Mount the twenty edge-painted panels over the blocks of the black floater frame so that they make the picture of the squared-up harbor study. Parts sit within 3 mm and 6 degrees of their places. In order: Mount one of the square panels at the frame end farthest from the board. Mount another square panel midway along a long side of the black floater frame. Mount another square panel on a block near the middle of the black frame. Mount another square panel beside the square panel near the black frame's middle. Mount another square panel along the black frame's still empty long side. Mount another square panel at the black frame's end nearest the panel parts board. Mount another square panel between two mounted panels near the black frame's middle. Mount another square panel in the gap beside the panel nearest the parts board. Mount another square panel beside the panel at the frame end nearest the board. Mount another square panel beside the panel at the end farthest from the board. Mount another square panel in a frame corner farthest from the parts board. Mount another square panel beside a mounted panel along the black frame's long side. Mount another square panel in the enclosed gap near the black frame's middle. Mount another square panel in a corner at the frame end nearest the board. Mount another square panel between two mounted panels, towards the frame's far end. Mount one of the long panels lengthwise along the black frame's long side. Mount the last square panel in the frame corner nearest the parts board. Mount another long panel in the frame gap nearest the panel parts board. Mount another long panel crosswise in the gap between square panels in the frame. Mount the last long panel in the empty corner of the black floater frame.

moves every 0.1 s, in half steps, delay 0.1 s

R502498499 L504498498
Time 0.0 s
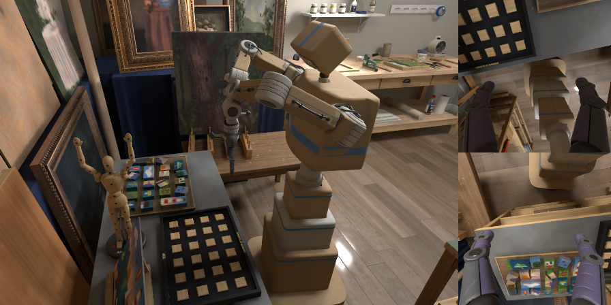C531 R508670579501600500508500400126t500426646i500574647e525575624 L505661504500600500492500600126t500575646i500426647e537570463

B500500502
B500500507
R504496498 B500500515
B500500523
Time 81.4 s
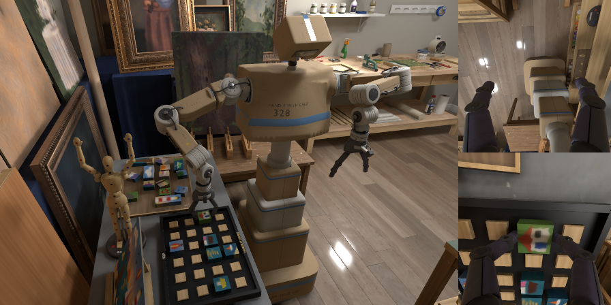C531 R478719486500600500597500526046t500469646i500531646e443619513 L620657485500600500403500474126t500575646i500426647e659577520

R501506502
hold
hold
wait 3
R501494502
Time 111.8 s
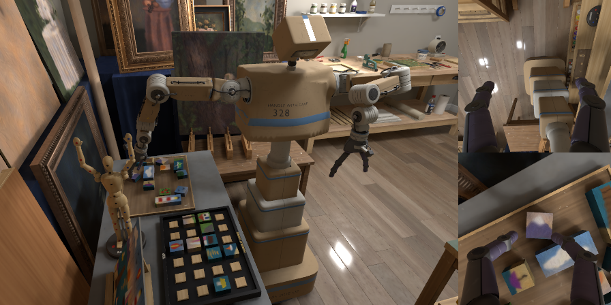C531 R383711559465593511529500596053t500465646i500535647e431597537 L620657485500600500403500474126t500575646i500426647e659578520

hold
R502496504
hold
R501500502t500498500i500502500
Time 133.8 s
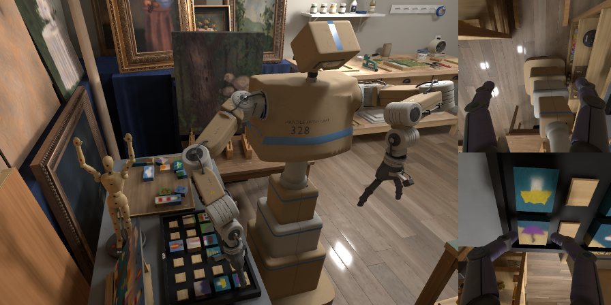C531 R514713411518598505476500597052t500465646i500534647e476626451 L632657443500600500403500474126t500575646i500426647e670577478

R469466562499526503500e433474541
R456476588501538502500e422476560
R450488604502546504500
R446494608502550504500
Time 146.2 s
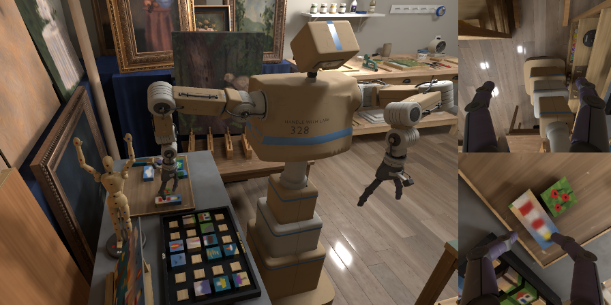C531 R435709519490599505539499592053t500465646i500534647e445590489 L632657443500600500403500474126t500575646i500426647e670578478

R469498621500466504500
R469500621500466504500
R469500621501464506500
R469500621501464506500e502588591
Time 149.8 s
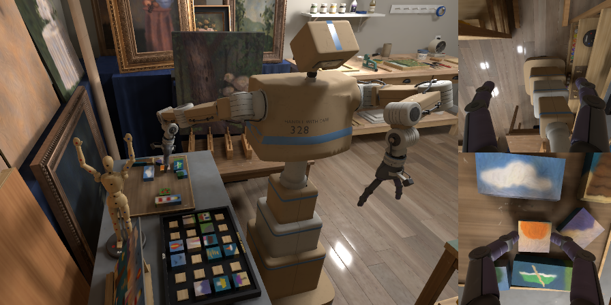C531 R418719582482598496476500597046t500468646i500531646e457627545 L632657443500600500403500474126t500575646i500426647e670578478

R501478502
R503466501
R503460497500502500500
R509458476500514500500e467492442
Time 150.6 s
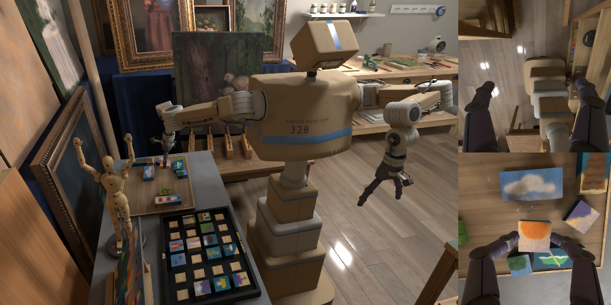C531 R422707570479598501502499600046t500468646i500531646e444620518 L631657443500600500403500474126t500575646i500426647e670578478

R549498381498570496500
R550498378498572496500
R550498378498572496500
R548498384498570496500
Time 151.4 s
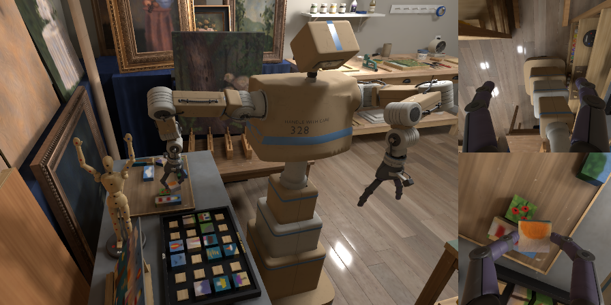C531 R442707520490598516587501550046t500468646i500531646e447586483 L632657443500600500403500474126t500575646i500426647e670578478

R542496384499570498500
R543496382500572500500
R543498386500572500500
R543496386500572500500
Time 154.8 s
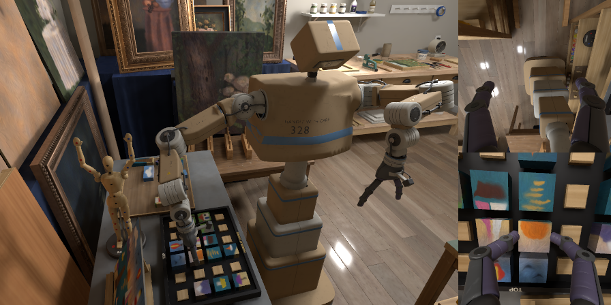C531 R475717433518598505525500403046t500468646i500531646e453624477 L632657443500600500403500474126t500575646i500426647e670578478

hold
R502496504
hold
hold
Rt500505499i500493499
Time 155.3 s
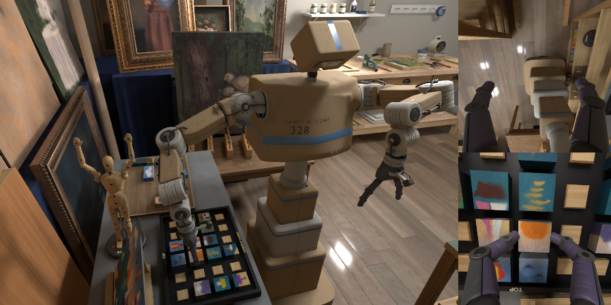C531 R475717433518598505525500403046t500468646i500531646e453624477 L632657443500600500403500474126t500575646i500426647e670578478

Rt500501500i500499500
R501488502t500498500i500502500
R501480502t500497500i500503500
R503476503
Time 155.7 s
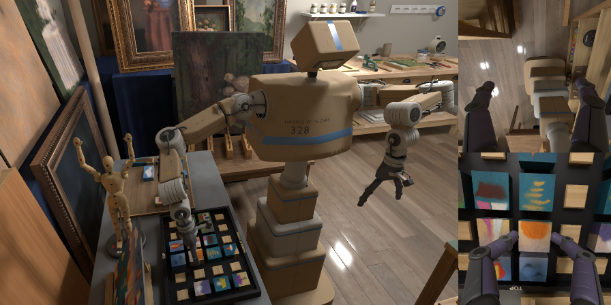C531 R475716433518598505525500403050t500466646i500533647e452623477 L632657443500600500403500474126t500575646i500426647e670578478

R503474507500498500500i500501500
R497466528501490497500
R493464556502480495500
R487474587503466492500
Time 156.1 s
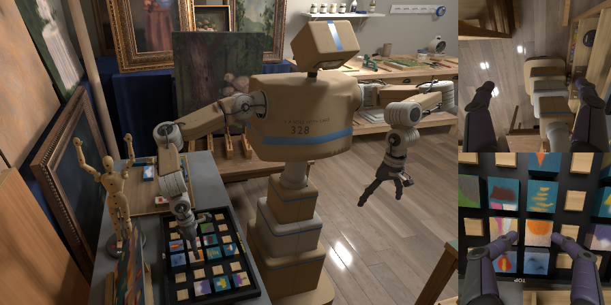C531 R474710439519598507532500405052t500465646i500534647e449616480 L632657443500600500403500474126t500575646i500426647e670578478

R481488612504456489500
R475496623506450489500
R468498624508448488500
R462498625510448489500
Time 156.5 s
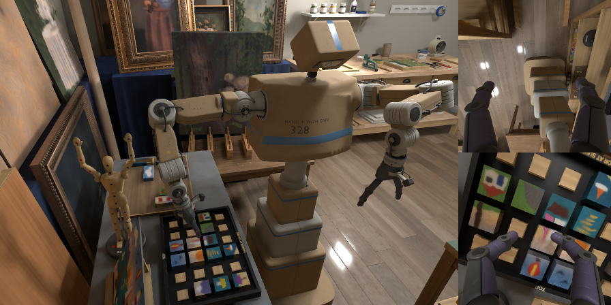C531 R469709464522596518563500423052t500465646i500534647e446597484 L632657443500600500403500474126t500575646i500426647e670578478

R458496620511448491500
R453496618510448493500
R447498616510448493500
R440498615513448494500
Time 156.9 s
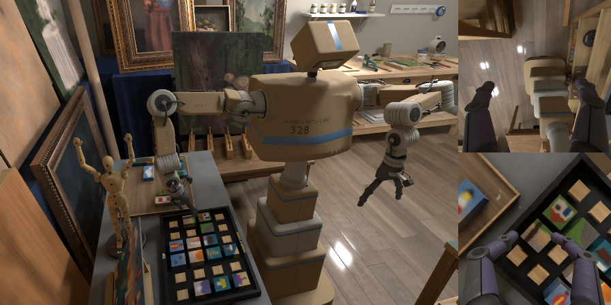C531 R457709492517592535590500456052t500465646i500534647e446590484 L632657443500600500403500474126t500575646i500426647e670578478

R437498612514448496500
R432498608512448497500
R426500604513446499500
R425506600513448501500
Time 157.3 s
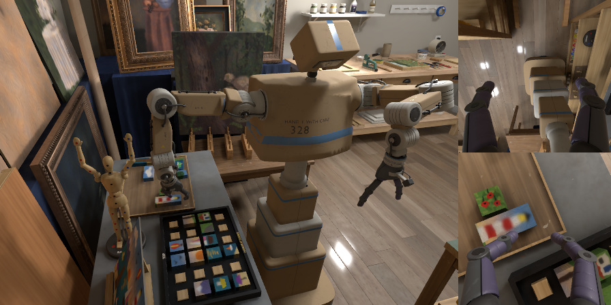C531 R441709514503588547600500493052t500465646i500534647e446590484 L632657443500600500403500474126t500575646i500426647e670578478

R426510593513452501500
R435510575510460502500
R454506554507472501500
R476500529503484501500
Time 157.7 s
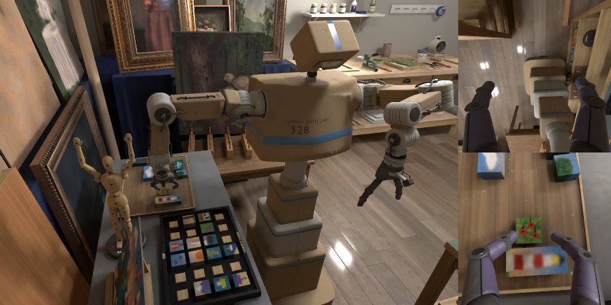C531 R429711528492585552599499517052t500465646i500534647e445596485 L631657443500600500403500474126t500575646i500426647e670578478

R492498510501494502500
hold
hold
hold
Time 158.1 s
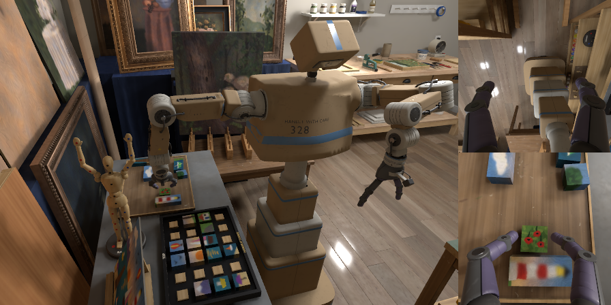C531 R428711529490585552598500520052t500465646i500534647e445597486 L632657443500600500403500474126t500575646i500426647e670578478

hold
R503498501
hold
R503498501
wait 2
R501512502t500498500i500503500
R500528500
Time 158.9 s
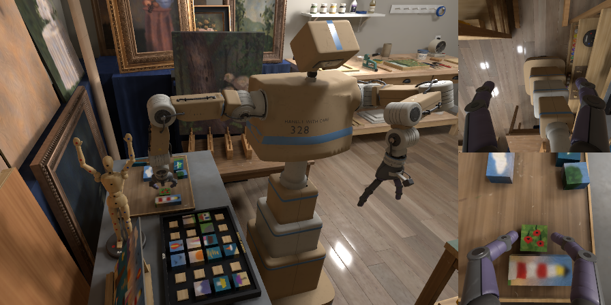C531 R428712529489585552598500520052t500465646i500534647e445598486 L632657443500600500403500474126t500575646i500426647e670578478

R500534500i500502500
R501532502
R503522501
R503510501
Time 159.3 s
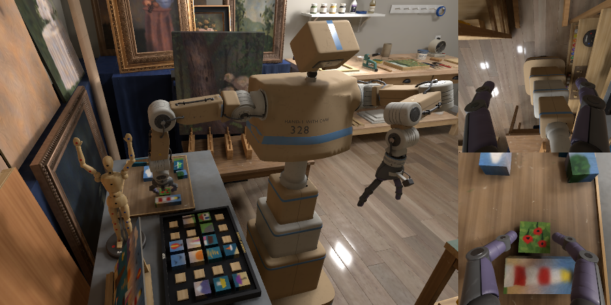C531 R428719528490585552598500520056t500463646i500536647e444605489 L631657443500600500403500474126t500575646i500426647e670578478

R501502502
hold
hold
hold
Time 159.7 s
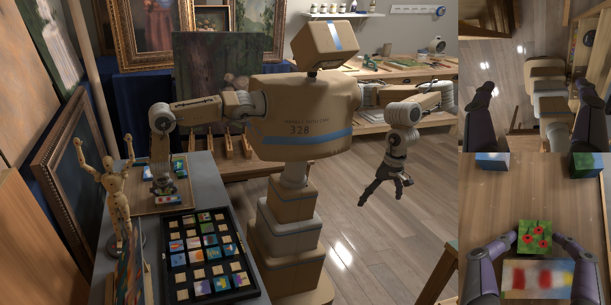C531 R428720528490585552598500520056t500463646i500536647e444605489 L632657443500600500403500474126t500575646i500426647e670578478

Rt500505500i500495500
hold
Rt500505500i500495500
Rt500505500i500495500
Rt500502499i500496499
Rt500505499i500490498
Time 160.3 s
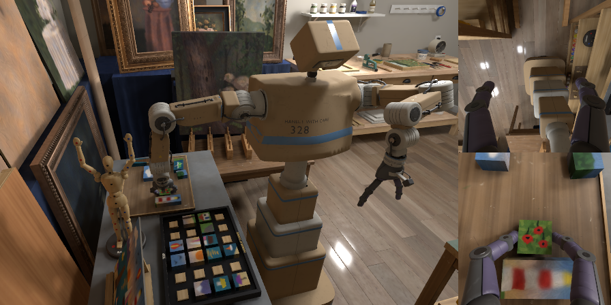C531 R428720528490585552598500520047t500468646i500532647e444605489 L632657443500600500403500474126t500575646i500426647e670578478

Rt500509498i500485497
Ri500487497
R501492502t500510498i500486497
R501482502
R502472504
R502462504
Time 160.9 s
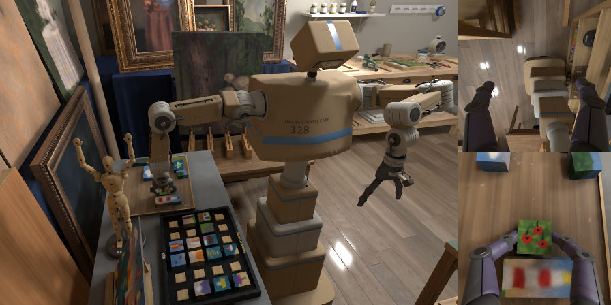C531 R428718528489585552598500520046t500469646i500531647e444602488 L632657443500600500403500474126t500575646i500426647e670578478

R511458495500508500500
R530456484500520500500
R556464468500536500500
R580478453499554498500
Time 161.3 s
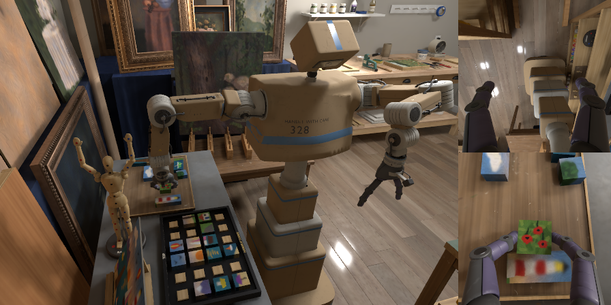C531 R432710526494585553599500510046t500469646i500531647e446594485 L632657443500600500403500474126t500575646i500426647e670578478

R593490444499564498500
R601494441499570498500
R601496441500570500500
R606498439499572498500
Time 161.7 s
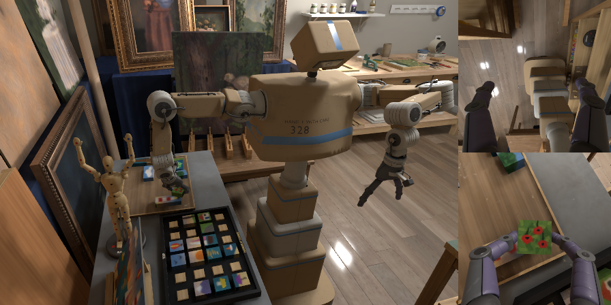C531 R453708514519585549593500464046t500469646i500531647e446592485 L632657443500600500403500474126t500575646i500426647e670578478

R605502441499572498500
R605508441499572498500
R606514443499572498500
R602514445499570498500
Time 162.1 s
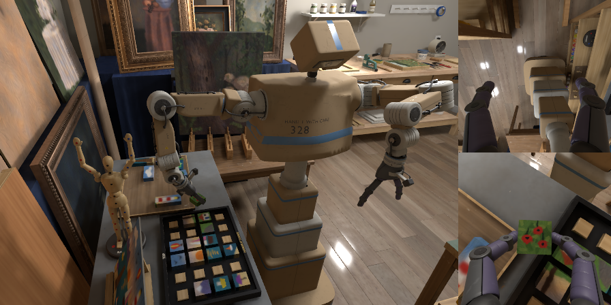C531 R475710500540585534563501423046t500469646i500531647e445594486 L632657443500600500403500474126t500575646i500426647e670578478

R590512452499560498500
R569508464499546498500
R545504478497530499500
R521500493498514501500
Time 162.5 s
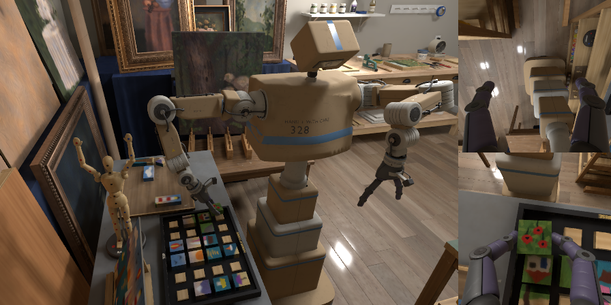C531 R493712490551585516529501404046t500469646i500531647e445598487 L632657443500600500403500474126t500575646i500426647e670578478

R504498500
hold
hold
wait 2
R500496504
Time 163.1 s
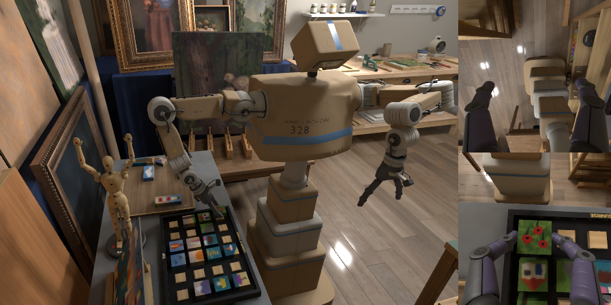C531 R494713490551585514525500403046t500469646i500531647e445598487 L632657443500600500403500474126t500575646i500426647e670578478

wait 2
R501498502
hold
R501500502
R503508501
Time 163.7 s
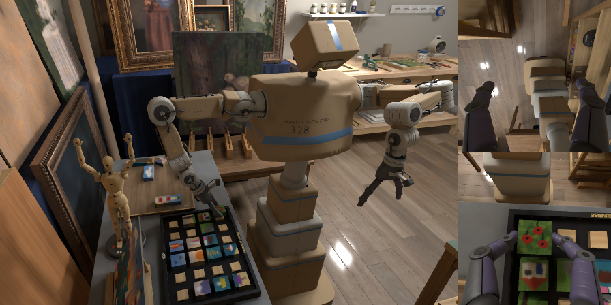C531 R494713490551585514525500403046t500469646i500531647e445598487 L632657443500600500403500474126t500575646i500426647e670578478

R503516501
R503522501
R503522501
R501514502
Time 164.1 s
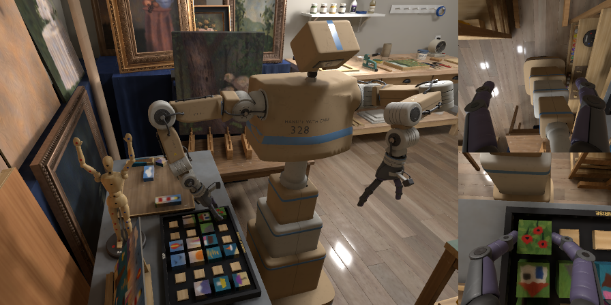C531 R494717490551585514525500403046t500469646i500531647e444603488 L632657443500600500403500474126t500575646i500426647e670578478

R501508502
hold
hold
hold
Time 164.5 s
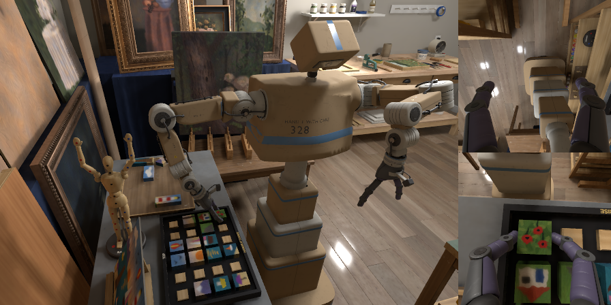C531 R494719490551585514525500403046t500469646i500531647e444604488 L632657443500600500403500474126t500575646i500426647e670578478

Rt500505499i500493499
R501496502t500501500i500499500
R501490502t500498500i500502500
R503482501t500497500i500503500
R501474502
R498468505
